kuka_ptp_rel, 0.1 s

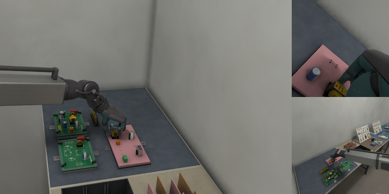R joints -20 77 241 -16 -43 26, 823 254 33, 0 -1 -100, 100 3 0, 11, tips 15 26 122, 15 67 123, 7 36 87, -8 31 78, -18 32 70. Torso joints 693. Base. Camera 565 -830 758, 29 84 -45, 95 -29 8

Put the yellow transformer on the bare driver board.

GRIP(9.2)
SET_thumb({thumb_x 0.1, thumb_y 1.4, thumb_z 0.0})
SET_index({index_x 0.6, index_y -2.7, index_z -0.6})
